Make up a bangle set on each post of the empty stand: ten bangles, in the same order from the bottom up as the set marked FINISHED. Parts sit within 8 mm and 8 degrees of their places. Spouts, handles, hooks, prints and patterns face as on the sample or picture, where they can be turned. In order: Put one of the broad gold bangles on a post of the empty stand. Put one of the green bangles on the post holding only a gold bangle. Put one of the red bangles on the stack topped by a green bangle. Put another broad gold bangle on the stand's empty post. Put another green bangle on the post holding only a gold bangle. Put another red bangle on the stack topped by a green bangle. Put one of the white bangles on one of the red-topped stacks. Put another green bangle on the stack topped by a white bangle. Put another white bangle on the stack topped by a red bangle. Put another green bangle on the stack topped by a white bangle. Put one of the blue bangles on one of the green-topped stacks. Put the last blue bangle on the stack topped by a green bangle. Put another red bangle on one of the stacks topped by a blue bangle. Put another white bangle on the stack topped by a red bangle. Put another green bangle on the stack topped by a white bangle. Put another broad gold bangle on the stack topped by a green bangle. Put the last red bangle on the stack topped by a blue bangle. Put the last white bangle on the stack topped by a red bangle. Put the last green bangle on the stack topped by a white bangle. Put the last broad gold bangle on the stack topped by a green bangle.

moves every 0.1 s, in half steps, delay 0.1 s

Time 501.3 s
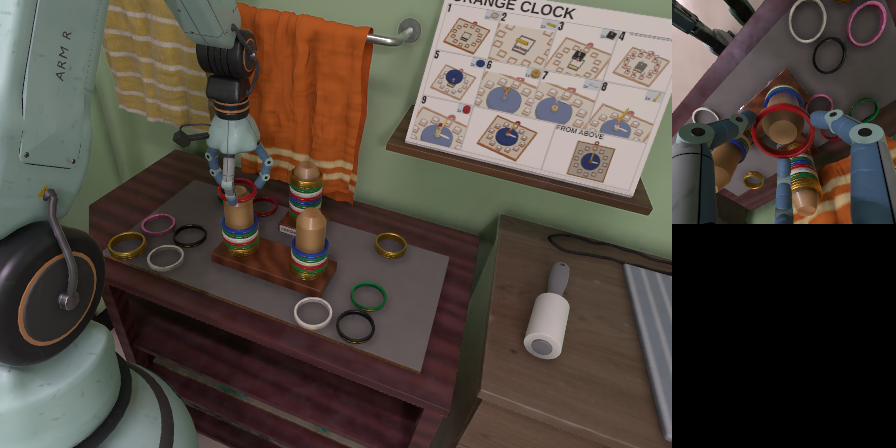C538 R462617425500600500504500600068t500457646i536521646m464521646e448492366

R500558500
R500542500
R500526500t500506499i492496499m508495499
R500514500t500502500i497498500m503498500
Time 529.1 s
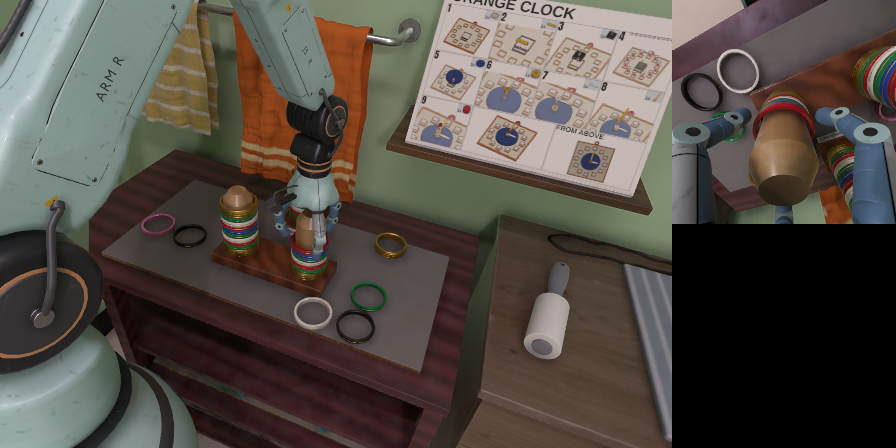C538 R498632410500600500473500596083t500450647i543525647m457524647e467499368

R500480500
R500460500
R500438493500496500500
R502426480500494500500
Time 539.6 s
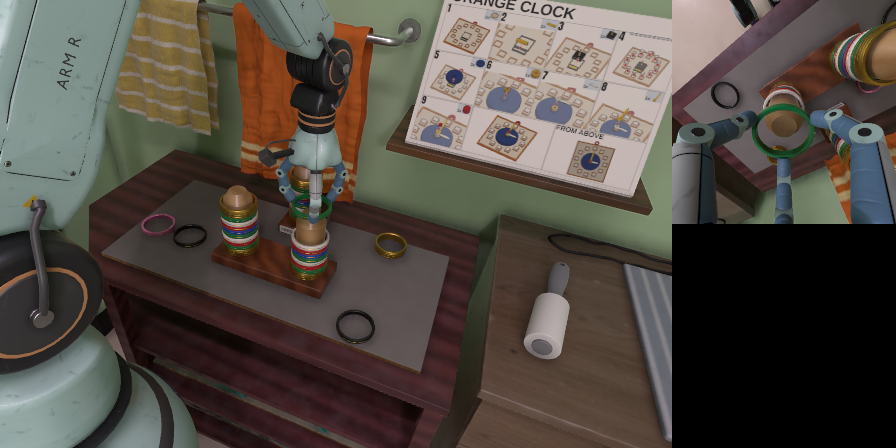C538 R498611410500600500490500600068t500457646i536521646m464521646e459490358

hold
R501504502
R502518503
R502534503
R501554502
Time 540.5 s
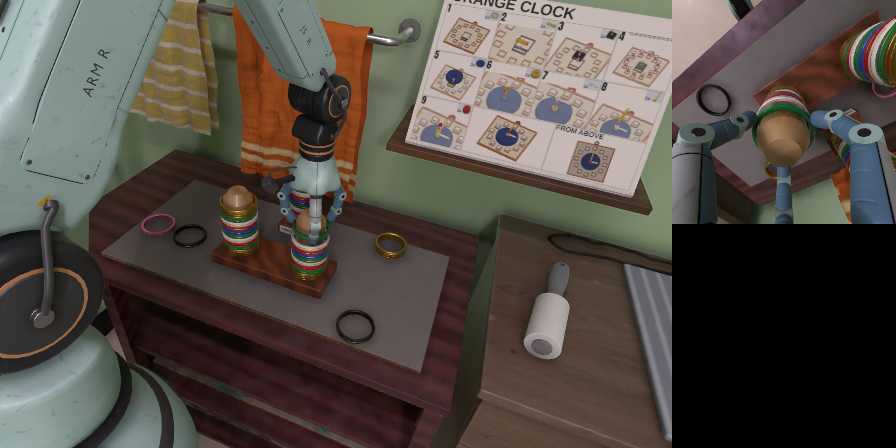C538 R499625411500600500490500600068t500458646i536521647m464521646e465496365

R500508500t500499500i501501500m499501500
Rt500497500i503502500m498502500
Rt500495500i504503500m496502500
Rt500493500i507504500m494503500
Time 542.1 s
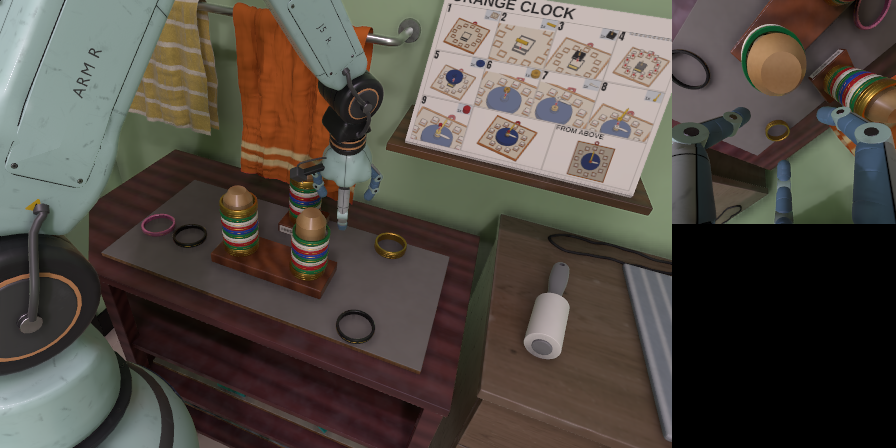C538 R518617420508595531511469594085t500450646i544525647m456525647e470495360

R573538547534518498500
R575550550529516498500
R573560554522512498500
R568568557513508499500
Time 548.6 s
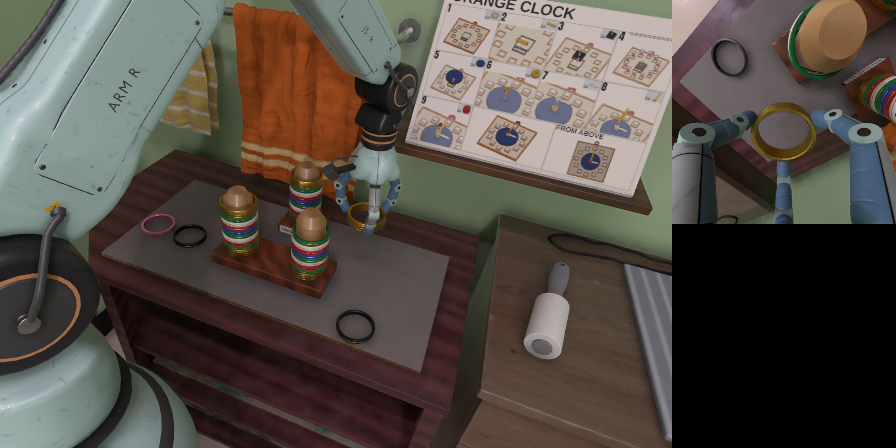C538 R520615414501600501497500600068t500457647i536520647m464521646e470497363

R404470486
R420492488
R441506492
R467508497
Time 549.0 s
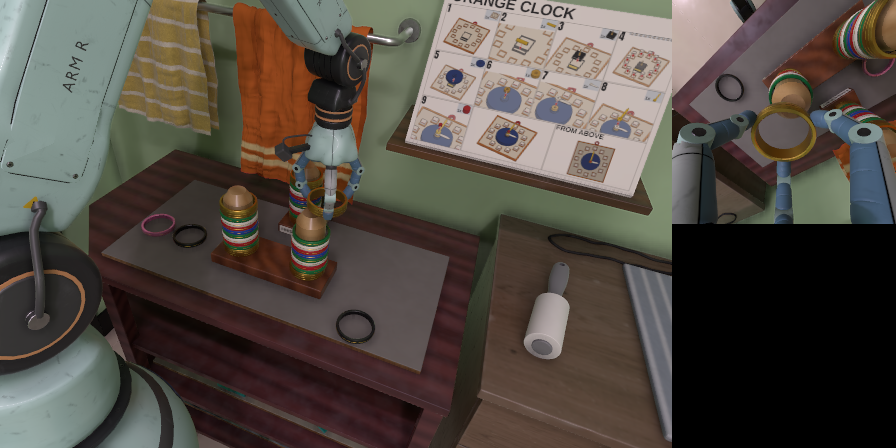C538 R503609411501600500497500600068t500457647i536520647m464521646e461491358

R486506499
R496502500499500503500
R500500500
hold
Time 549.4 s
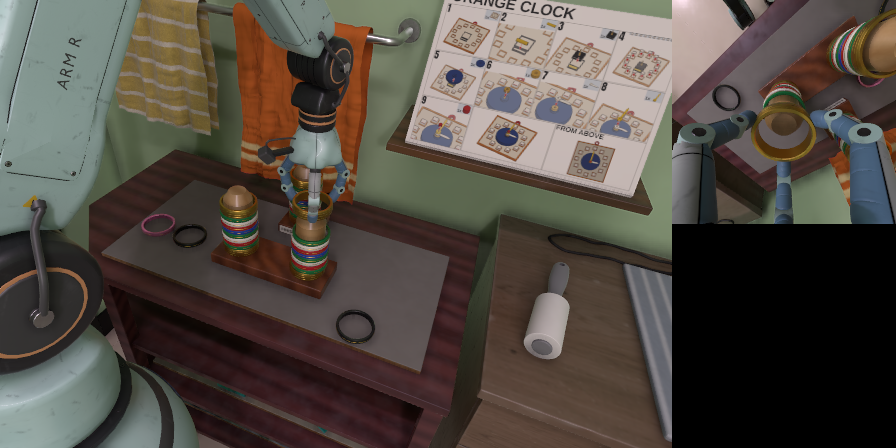C538 R499611411500600500497500600068t500457647i536520647m464521646e459490358

hold
R500512500
R500528500
R500544500
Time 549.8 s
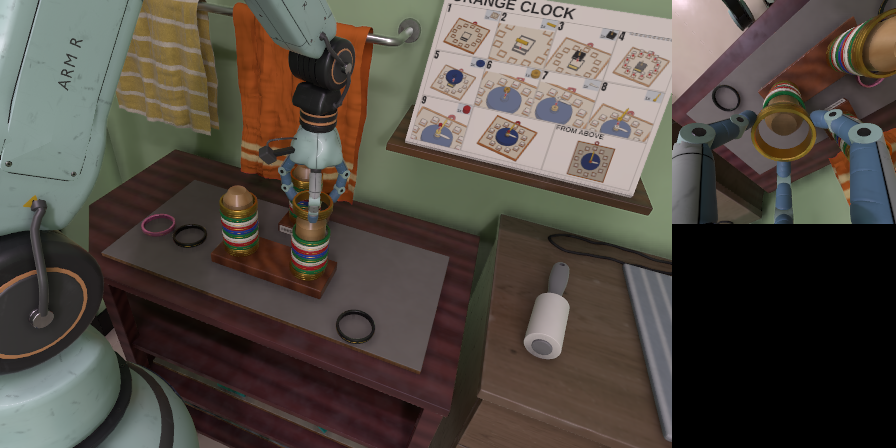C538 R499613410500600500497500600068t500457647i536520647m464521646e461491360

R500552500
R498542501
R498526501t500506499i492496499m508495499
R499514498t500502500i497499500m503498500
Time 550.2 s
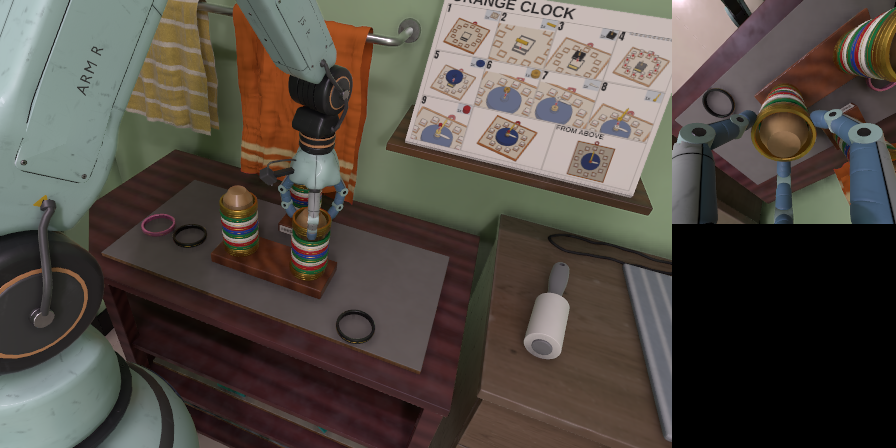C538 R499622411500600500496500600068t500457647i536520647m464521646e464495364

Rt500499500i501500500m499501500
R500502500t500497500i503501500m497502500
Rt500495500i504502500m496502500
Rt500493500i506504500m494503500
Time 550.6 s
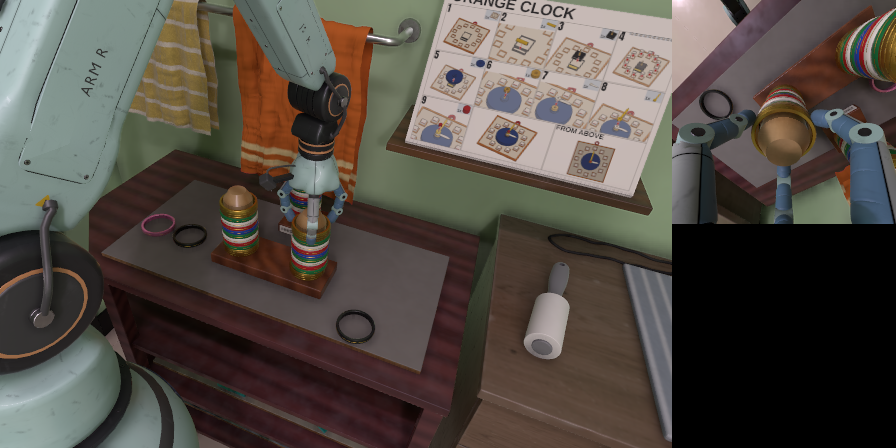C538 R499623410500600500497500600073t500455647i538521647m461522647e464495364

Rt500495500m496503500
Rt500498500
R500496500t500495500i505503500m495503500
R500482500t500492500i507504500m493504500
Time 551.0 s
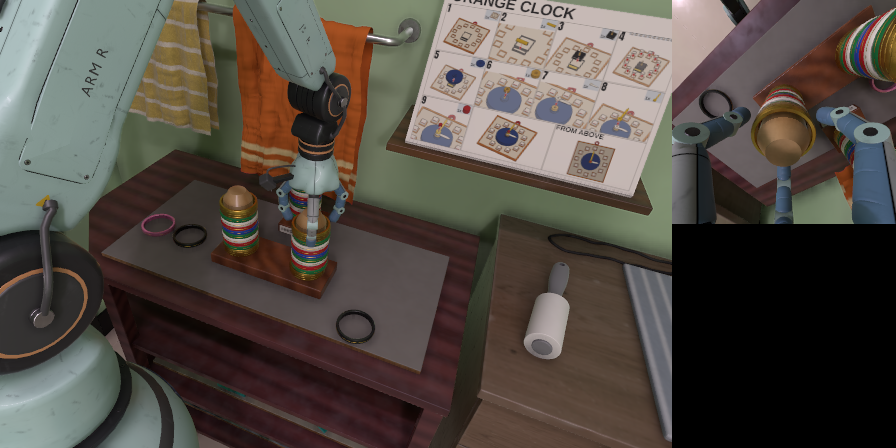C538 R499623411500600500497500600085t500449647i544525647m457525647e464495364

R499464498500498500500
R496438493500496500500t500497500
R488418484500492500500
R472422466500480500500
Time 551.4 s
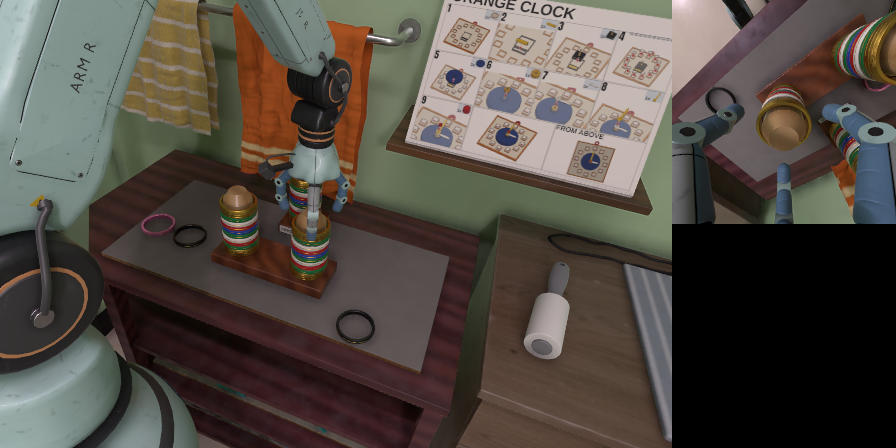C538 R498615410500600500495500600099t500442647i550528647m451529647e461491360

R459438448500470500500
R452456441500464500500
R451470439498464501500
R449478440498464501500
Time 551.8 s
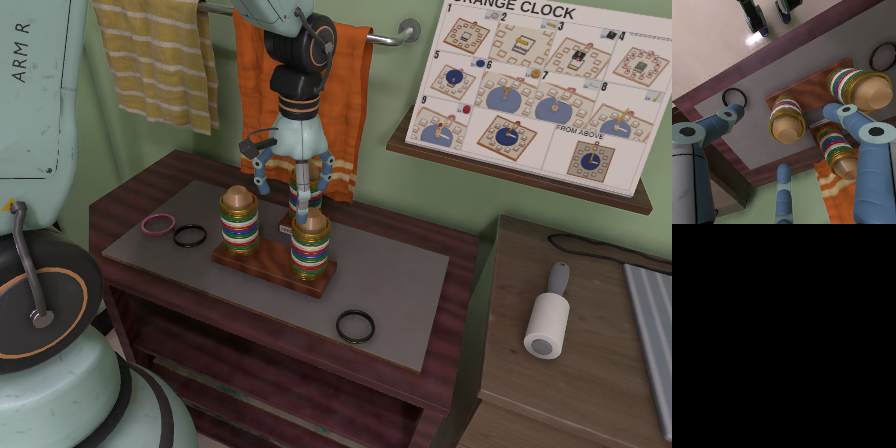C538 R489600398500600501472499596099t500442647i550528647m450529647e448481342

R453482442498466501500
R461488451498472501500
R472492466498478501500
R484496482500488500500
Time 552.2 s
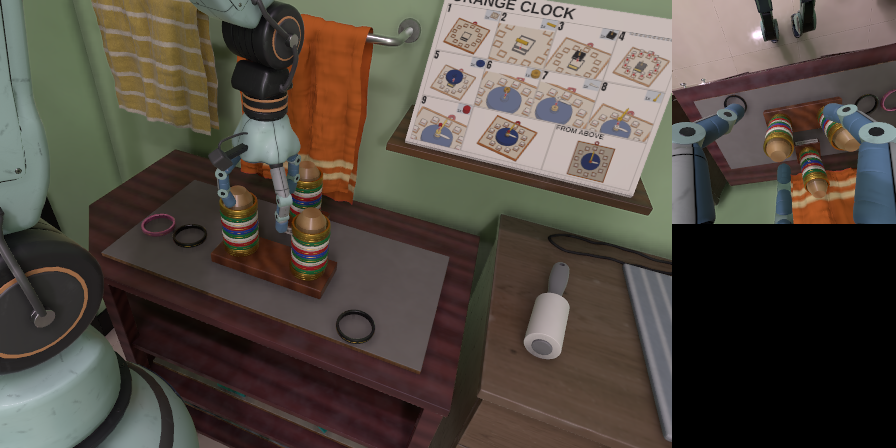C538 R480597388500600500452500588099t500442647i550528647m450529647e441478333

R492498491500494500500
hold
hold
hold
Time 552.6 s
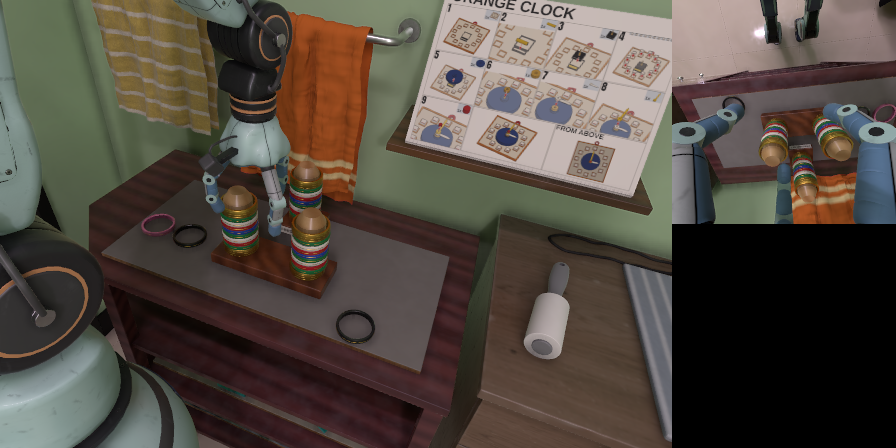C538 R478596385500600500446500584099t500442647i550528647m450529647e439478330

hold
hold
hold
hold
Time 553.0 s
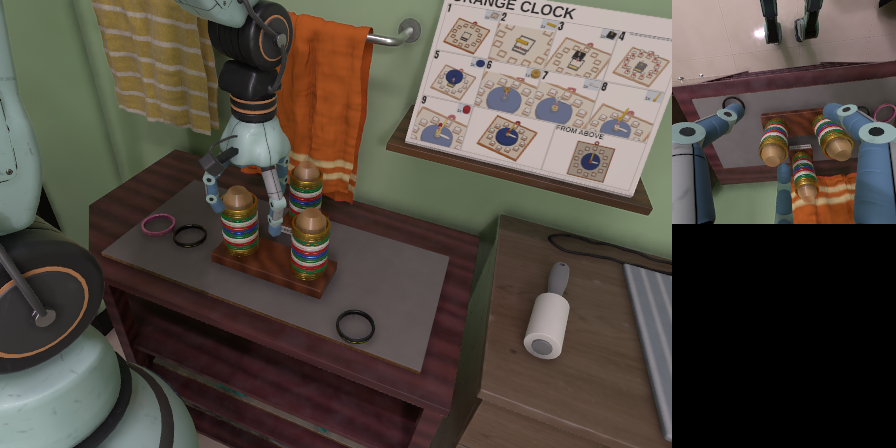C538 R478596385500600500447500585099t500442647i550528647m450529647e439478330

hold
hold
hold
hold
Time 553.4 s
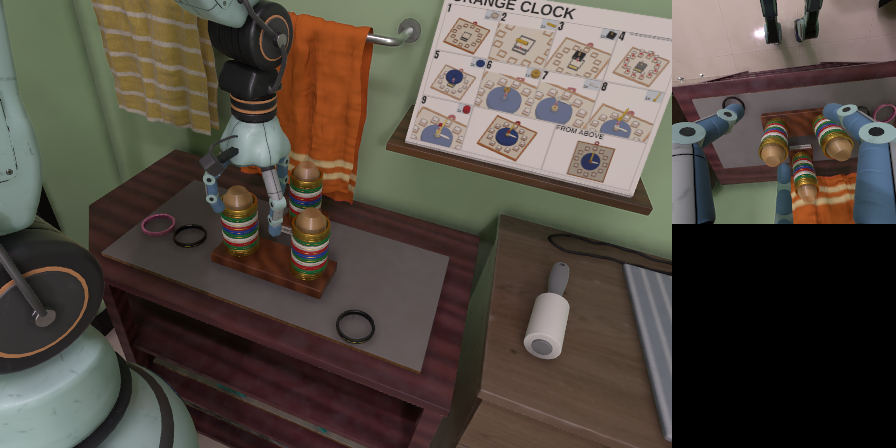C538 R478596385500600500447500585099t500442647i550528647m450529647e439478330

done
